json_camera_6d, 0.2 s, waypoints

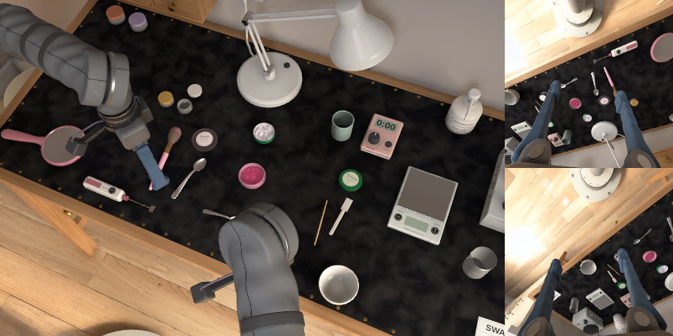R 23 203 886, 6 45 89, -57 -72 40, 116. L -208 -20 1030, 7 46 89, -55 -72 42, 114. Camera 1140, -7 -46 -89
{"right": {"position": [0.023, 0.203, 0.886], "rotation": [-0.816, 0.538, -0.210, -0.574, -0.715, 0.399], "gripper": 0.116}, "left": {"position": [-0.208, -0.020, 1.030], "rotation": [-0.834, 0.514, -0.201, -0.547, -0.724, 0.419], "gripper": 0.114}}

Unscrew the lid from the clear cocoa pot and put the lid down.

{"right": {"position": [0.030, 0.203, 0.898], "rotation": [-0.884, 0.443, -0.149, -0.467, -0.820, 0.330], "gripper": 0.110}, "left": {"position": [-0.186, -0.011, 1.034], "rotation": [-0.973, 0.227, -0.041, -0.220, -0.858, 0.463], "gripper": 0.108}}
